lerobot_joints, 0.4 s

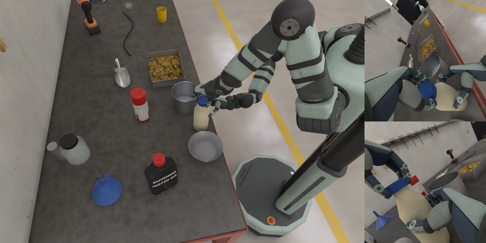R joints 60 5 58 89 -54 37 -38, 453 192 98, 18 98 -10, 98 -18 1, 59, tips 19 2 104, 19 74 105, 3 73 105, -11 72 102. L joints 152 1 -11 132 -20 14 -25, 453 199 175, 0 0 -100, -95 30 0, 36, tips 6 -13 104, 18 -60 105, 3 -63 105, -10 -58 102. Torso joints 787. Camera 161 775 910, 34 -48 -81, -83 -56 -1
{"right_j1.pos": 60.2, "right_j2.pos": 5.3, "right_j3.pos": 58.1, "right_j4.pos": 89.3, "right_j5.pos": -54.0, "right_j6.pos": 37.1, "right_j7.pos": -38.1, "right_grip.pos": 73, "right_thumb_x.pos": 18.9, "right_thumb_y.pos": 2.3, "right_thumb_z.pos": 104.5, "right_index_x.pos": 19.1, "right_index_y.pos": 73.5, "right_index_z.pos": 105.3, "right_middle_x.pos": 3.3, "right_middle_y.pos": 73.4, "right_middle_z.pos": 105.0, "right_ring_x.pos": -10.6, "right_ring_y.pos": 72.5, "right_ring_z.pos": 102.2, "left_j1.pos": 151.6, "left_j2.pos": 0.8, "left_j3.pos": -10.7, "left_j4.pos": 131.9, "left_j5.pos": -20.1, "left_j6.pos": 14.0, "left_j7.pos": -24.7, "left_grip.pos": 44, "left_thumb_x.pos": 6.3, "left_thumb_y.pos": -13.4, "left_thumb_z.pos": 104.0, "left_index_x.pos": 18.2, "left_index_y.pos": -60.2, "left_index_z.pos": 104.9, "left_middle_x.pos": 3.3, "left_middle_y.pos": -63.3, "left_middle_z.pos": 104.8, "left_ring_x.pos": -10.2, "left_ring_y.pos": -57.6, "left_ring_z.pos": 101.9, "t1.pos": 787.1}

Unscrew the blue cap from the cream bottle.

{"right_j1.pos": 60.3, "right_j2.pos": 5.3, "right_j3.pos": 58.3, "right_j4.pos": 89.5, "right_j5.pos": -53.4, "right_j6.pos": 37.4, "right_j7.pos": -37.8, "right_grip.pos": 54, "right_thumb_x.pos": 15.0, "right_thumb_y.pos": 22.8, "right_thumb_z.pos": 103.5, "right_index_x.pos": 18.7, "right_index_y.pos": 62.1, "right_index_z.pos": 104.9, "right_middle_x.pos": 3.7, "right_middle_y.pos": 66.8, "right_middle_z.pos": 104.5, "right_ring_x.pos": -10.5, "right_ring_y.pos": 69.4, "right_ring_z.pos": 102.2, "left_j1.pos": 152.7, "left_j2.pos": -11.2, "left_j3.pos": 9.8, "left_j4.pos": 131.9, "left_j5.pos": 18.7, "left_j6.pos": 9.7, "left_j7.pos": 40.2, "left_grip.pos": 25, "left_thumb_x.pos": 14.1, "left_thumb_y.pos": -33.1, "left_thumb_z.pos": 101.0, "left_index_x.pos": 16.7, "left_index_y.pos": -53.8, "left_index_z.pos": 103.9, "left_middle_x.pos": 4.1, "left_middle_y.pos": -56.0, "left_middle_z.pos": 103.0, "left_ring_x.pos": -10.3, "left_ring_y.pos": -56.7, "left_ring_z.pos": 102.1, "t1.pos": 786.1}
